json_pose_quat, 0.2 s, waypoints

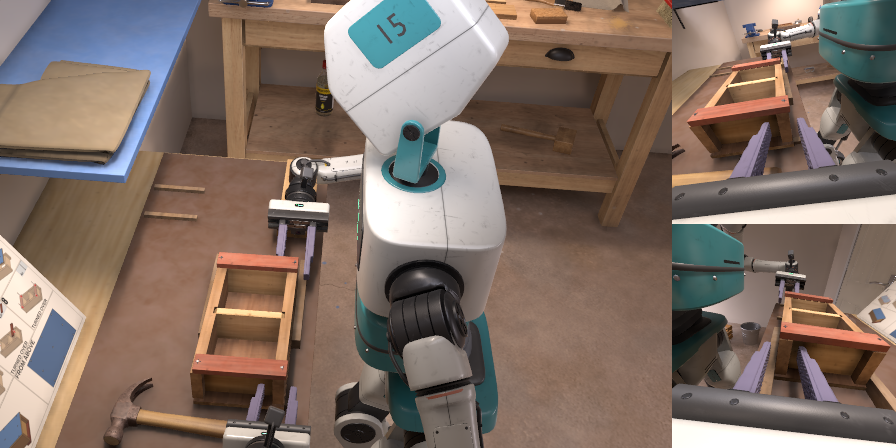R 262 -134 904, 0 97 -22, 100 0 -1, 44. L 265 180 922, -2 -92 -40, -100 2 0, 44. Base. Camera 201 921 1974, -1 -75 -66, -100 -4 6
{"right": {"position": [0.262, -0.134, 0.904], "rotation": [0.441, -0.556, -0.550, -0.440], "gripper": 0.044}, "left": {"position": [0.265, 0.180, 0.922], "rotation": [0.390, 0.586, -0.598, 0.384], "gripper": 0.044}, "base": [0.000, 0.000, 0.000]}

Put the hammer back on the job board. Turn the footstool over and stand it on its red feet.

{"right": {"position": [0.261, -0.134, 0.904]}, "left": {"position": [0.265, 0.166, 0.916], "rotation": [0.387, 0.587, -0.599, 0.383]}}
